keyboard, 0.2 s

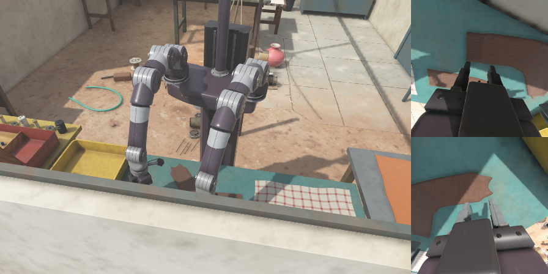R -239 960 699, 0 100 1, -62 0 78, 44. L 21 959 577, 0 100 1, -100 0 0, 42. Base. Camera 1032, 2 68 73, 100 -3 0

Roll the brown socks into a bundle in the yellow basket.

R> a5 f22 s8 L> a3 f22 s10 q1
